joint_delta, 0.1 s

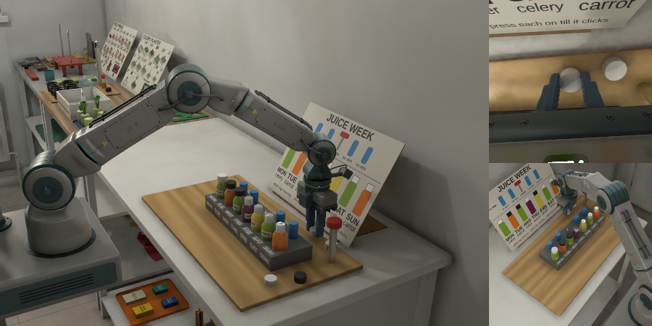R joints 20 52 -1 72 1 56 -22, 656 -227 879, 1 -1 -100, 2 -100 1, 28. Torso joints 508. Base. Camera -107 -1207 1576, 45 80 -38, 87 -49 1

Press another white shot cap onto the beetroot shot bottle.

R495446500539499515504472
